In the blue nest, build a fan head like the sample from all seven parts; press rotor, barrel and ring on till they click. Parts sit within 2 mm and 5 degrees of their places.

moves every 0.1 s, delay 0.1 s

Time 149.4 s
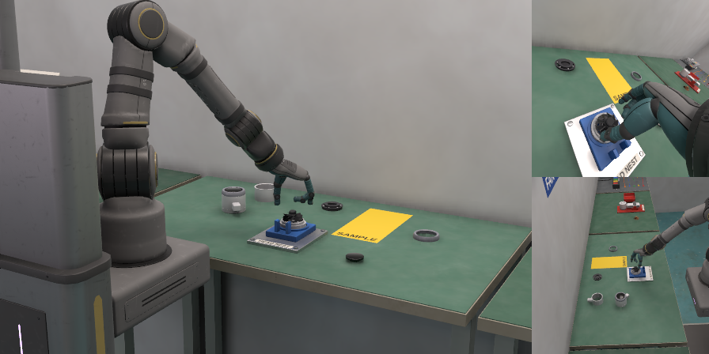C515 R517626665500595530600500500064t513497605i516583605m504564603e444528617

Rm502517500
hold
Rm500503500
hold
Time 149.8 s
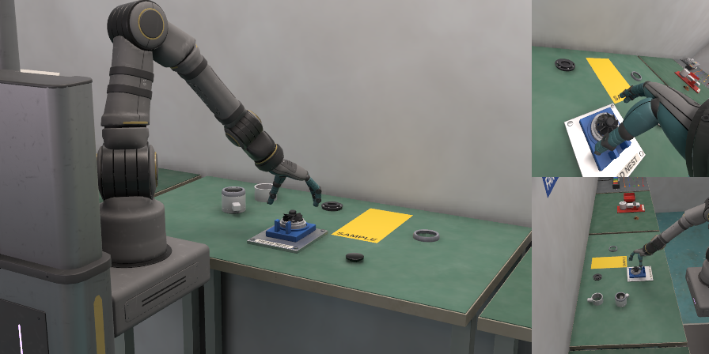C515 R517626665500595530600500500080t512489603i520589604m506590605e444528617

R500497500500499500500t500504501i500494501m500496500
R500489501501498499500t500505501m500495500
R500481503502496498500t500505501m500495500
R500479506503492497500t500504501i500497501m500499500
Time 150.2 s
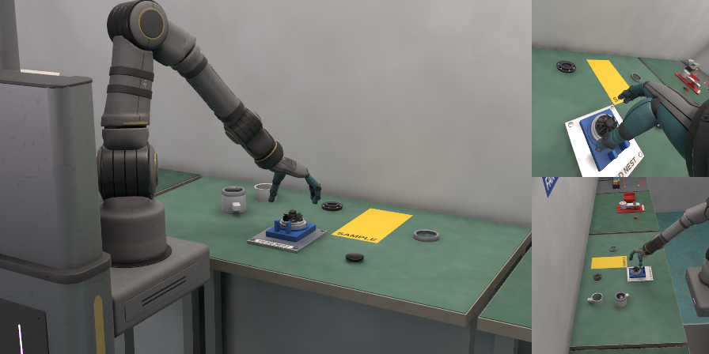C515 R517623666500595531600499503077t513494604i520583605m505585605e445527612

R499481509504488495500t500501500i500500501m500498500
R498483511504485494500t500501500m500498500
R497486512504485494500
R497490511504488494500i500499499e502499492
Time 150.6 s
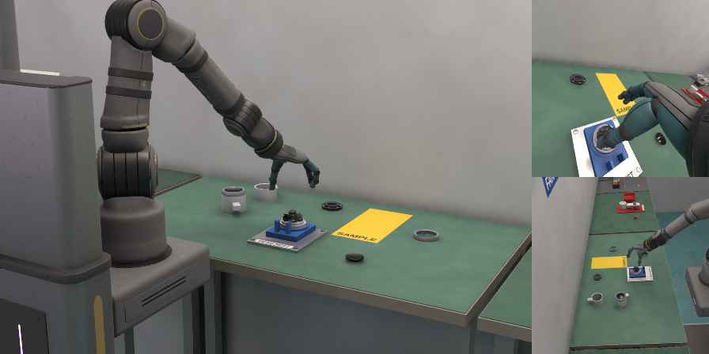C515 R516616670501594535598492519075t513496605i520583606m505583605e445526605

R498494511503490495500i500500499e502498500
R497496512502490495500i500500499
R495499513502488495500
R496497512503489495500
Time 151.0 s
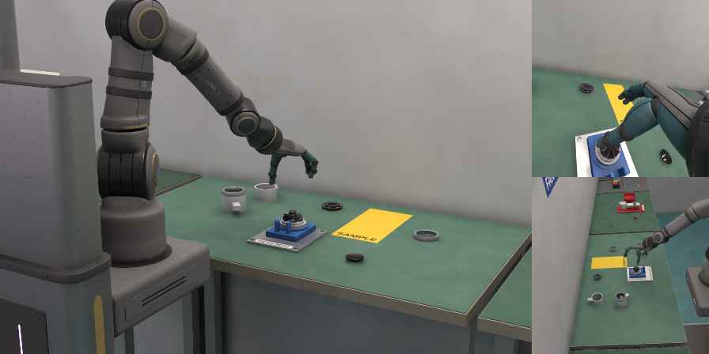C515 R515614674503593538594484531074t513496605i520583605m505583605e446525605

R496495516503487494500
R494494525502481490500
R491496535501474486500
R489498540500471484500
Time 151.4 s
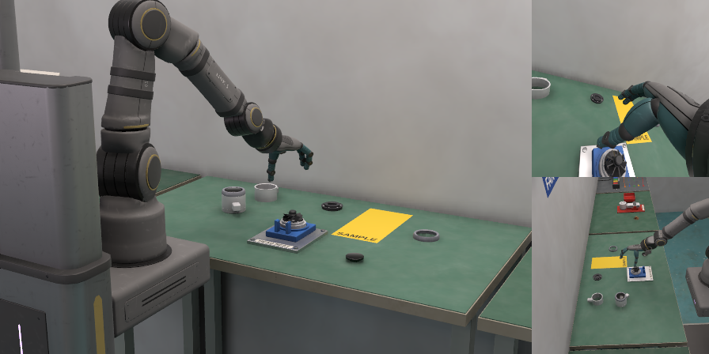C515 R514612682505591541582473550074t513496605i520583605m505583605e447526608

R488502543498471484500
R488504544495471485500
R488506545493471486500
R489507545490471487500
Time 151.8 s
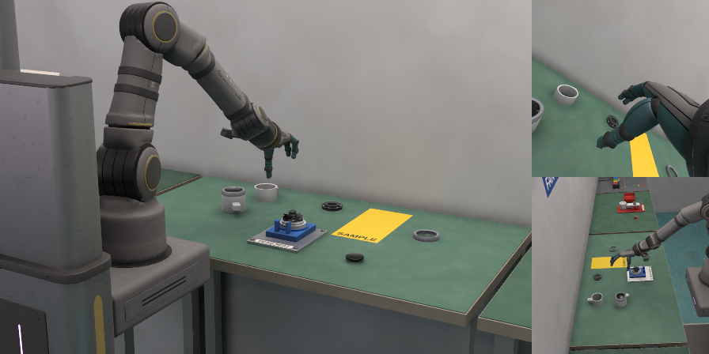C515 R509613698508592538551463578074t513496605i520583605m505583605e451529618

R489509546488471489500
R490511546487471491500
R491513545486471493500
R492515542485471495500
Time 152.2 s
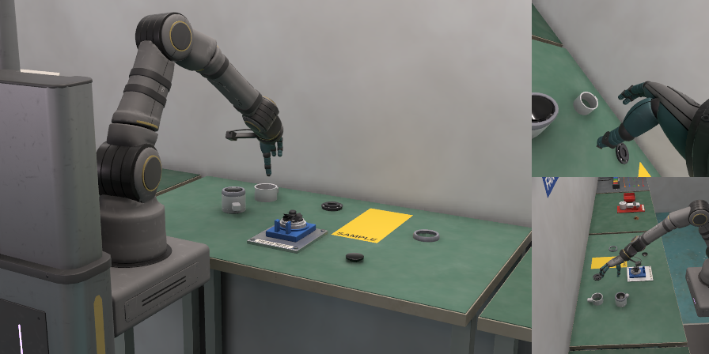C515 R506617715507596526514473595074t513496605i520583605m505583605e456536630

R491517540484471497500
R492519538484471500500
R493521534485474501500
R495523528488478502500
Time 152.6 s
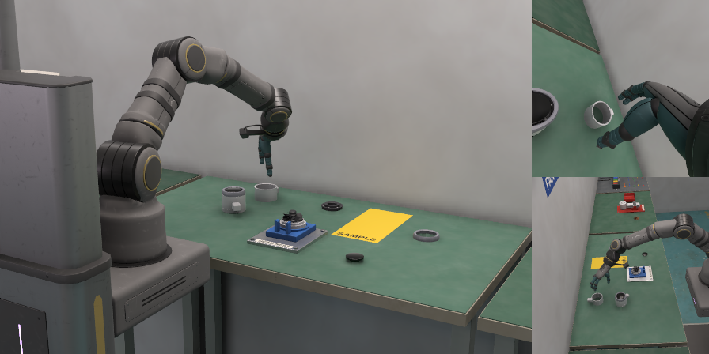C515 R502625729502600507478494597074t513496605i520583605m505583605e462552646

R496523520492484502500
R498520511497491501500
R499515504
hold
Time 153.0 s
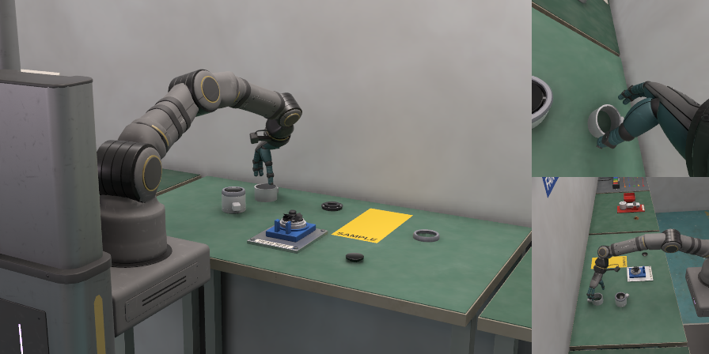C515 R501633734500600500464500593074t513496605i520583605m505583605e466566652

hold
hold
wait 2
R502503502t500503501i500497501m500498500
R504507503t500515501i500491501m500493500
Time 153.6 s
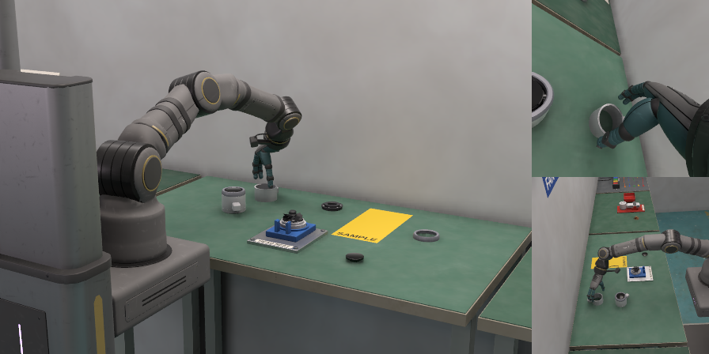C515 R501633734500600500464500593074t513496605i520582605m505583605e466566652

R503511503t500505501i500496501m500498500
R502513501t501517500i499492501m500492500
R501511500t500493499i500504499m500502500
R501509500i500505499
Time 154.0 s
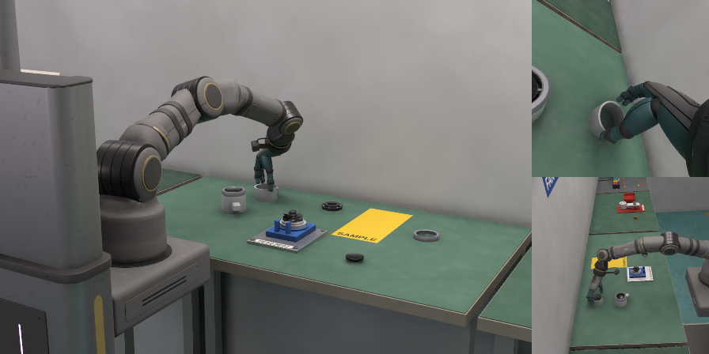C515 R502637735500600500464500593054t513509606i520575606m505576605e467569653

R500505500t500488498
Rt500495499
R500500499
Rt500503500i500497500m500497500
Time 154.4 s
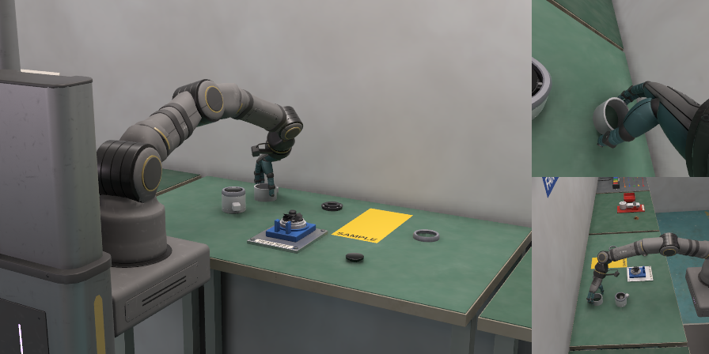C515 R502639735500600500464500593070t513497604i520580605m505580605e468570653

Rt500505500i500495500m500495500
Rt500505500i500495500m500495500
Rt500505500i500495500m500495500
Rt500505500i500495500m500495500
Rt500505500i500495500m500495500
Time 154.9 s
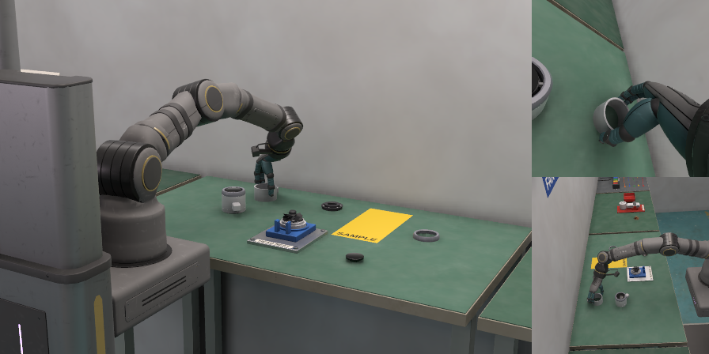C515 R502639735500600500464500593058t513504604i520574605m505574605e468570653

Rt500505500i500495500m500495500
Rt500506500i500497500m500497500
Rt501523497i499490499m500490498
Rt502537492i499483498m500483496
Rt503541489i498480497m500481495
Rt504542487i498477496m499478494
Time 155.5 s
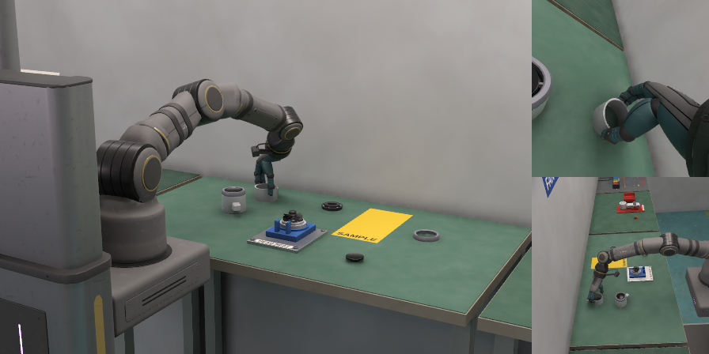C515 R502639735500600500464500593050t513508604i520571605m505571605e468570653

hold
hold
hold
hold
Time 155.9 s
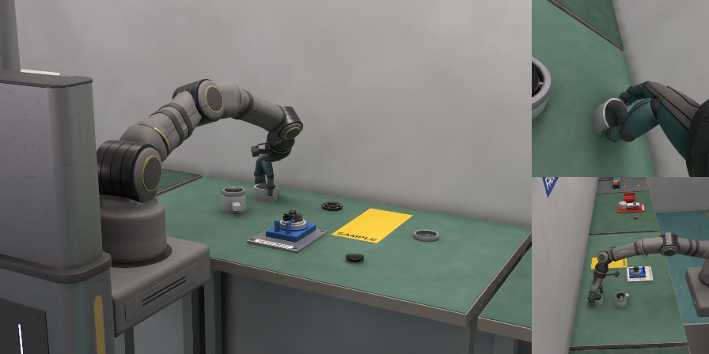C515 R502639735500600500464500593050t513508605i520571605m504571605e468570653

R501493499501502500500
R501488497502506499500
R501485493505514498500
R501486489508523496500
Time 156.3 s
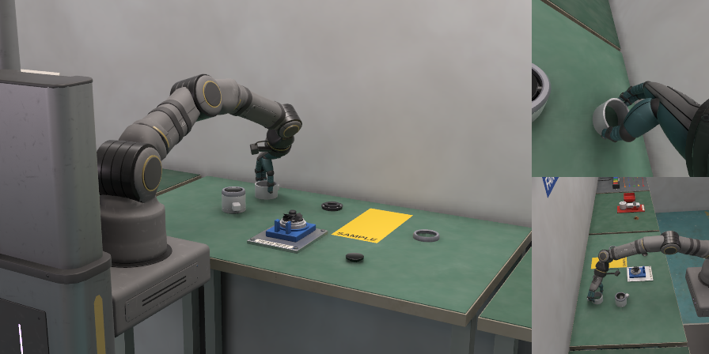C515 R502636734501600503472497596050t513508605i520571605m504571605e465564651

R503487484510529496500
R503488480511531497500
R504491479510528498500
R504493480509525499500
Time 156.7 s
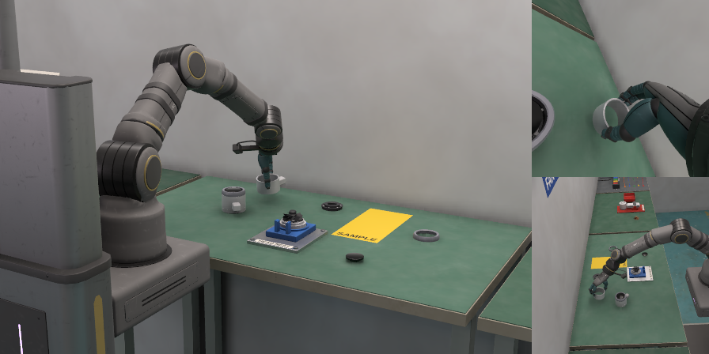C515 R503632729509598515508484598050t513508605i520571605m504570605e459548643

R503494481508523500500
R503495479507524501500e475486494
R503495478508525501500
R505493478510527502500
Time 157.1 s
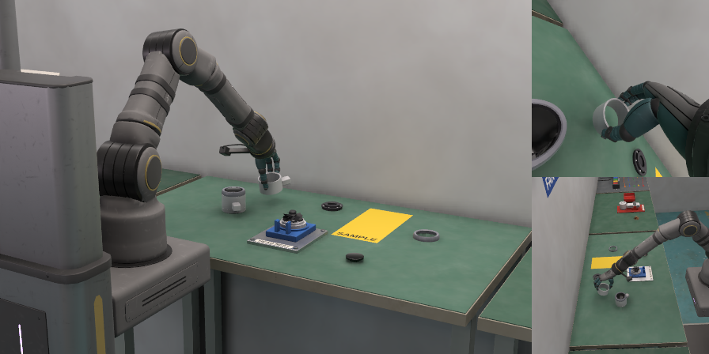C515 R504630721514597521537475589050t513508605i520571605m504570605e451542640

R507491476511530503500
R508490473512532504500
R508490472511533505500
R508490472511533507500
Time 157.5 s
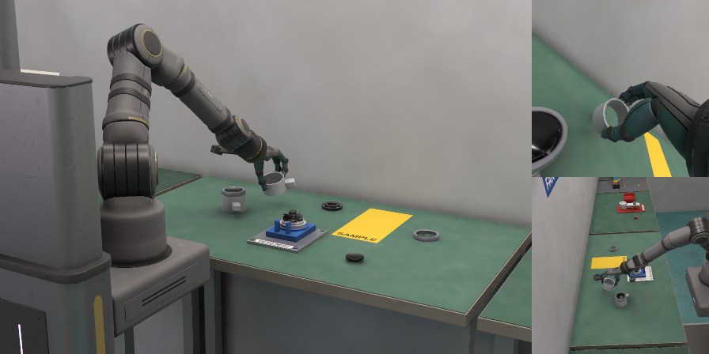C515 R507627711519594528569467564050t513508605i520571605m504570605e434542641

R508491472510533508500
R508492472509533509500
R508492472508533510500
R508492472506533510500
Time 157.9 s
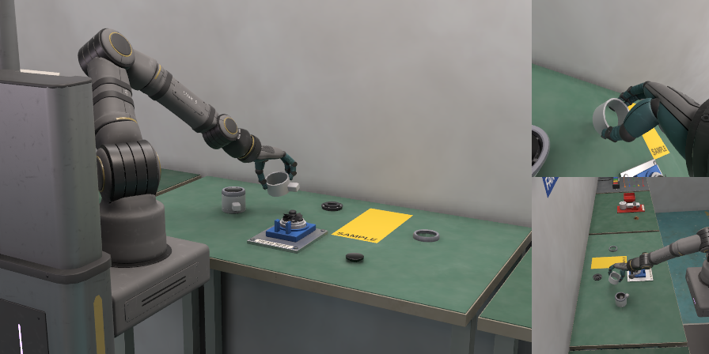C515 R509624700520593530592471526050t513508605i520571605m504570605e422545641

R508493472505533511500
R508493472503533512500e485512504
R508494473502533512500e494509505
R509495472500532512500e500509508
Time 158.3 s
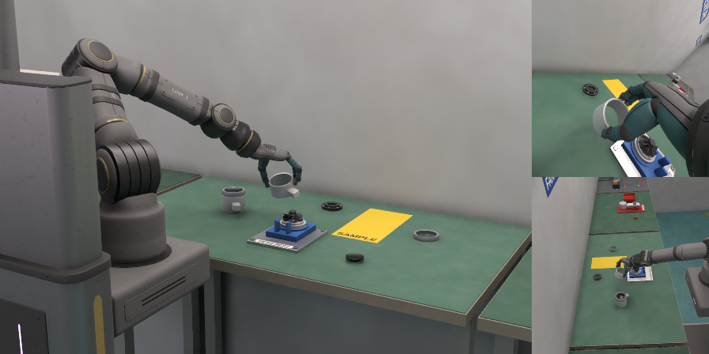C515 R511622690518595527598486484050t513508605i520571605m504570605e415550643

R509496472498532512500e504510511
R508496473497532512500t503541487m501478494e510511513
R508497474496533512500
R508498475495533511500
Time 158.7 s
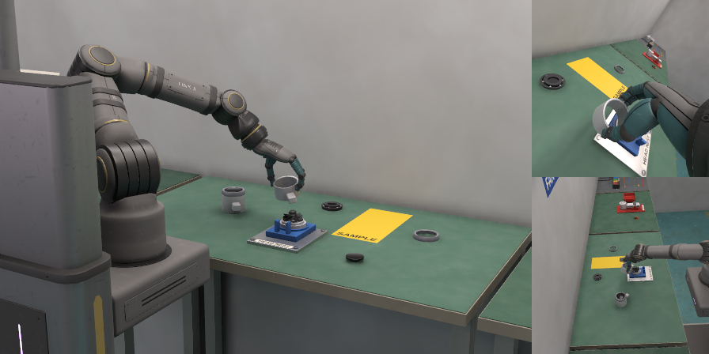C515 R514621679513597518584499446050t513508605i520571605m505571605e418553647

R507500476494532511500
R507501477492531510500
R506502479492531509500
R506504482492528508500
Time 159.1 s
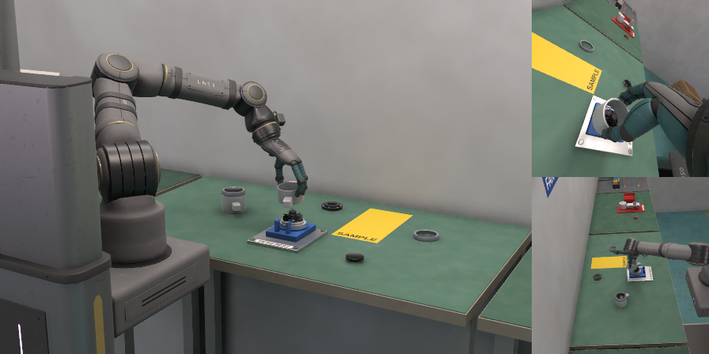C515 R516621670505600506555502417050t513508605i520571605m506571605e428559653

R505506485494522506500
R503509489496514504500
R502513494
R501512498
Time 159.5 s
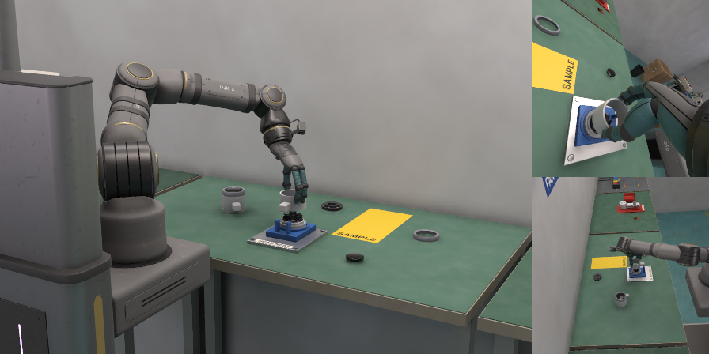C515 R517624666500600500536500407050t513508605i520571605m506571605e435563656

hold
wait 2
R500500499
R500501499
R500502500500501500500
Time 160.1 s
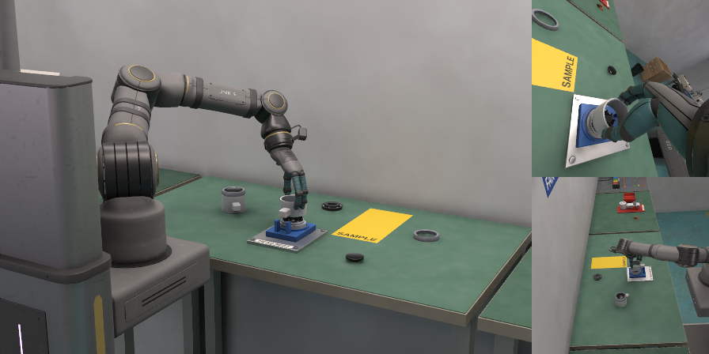C515 R517626666500600500536500407050t513508605i520571605m506571605e435564657

R500504500
R500505500
R501505500
R501505500
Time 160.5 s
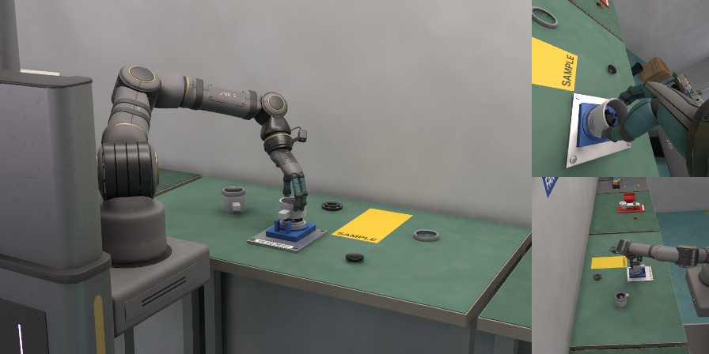C515 R517628666500600500535500406050t513508605i520571605m506571605e435564657

R501505500
R500506499
R500505499
R500505500
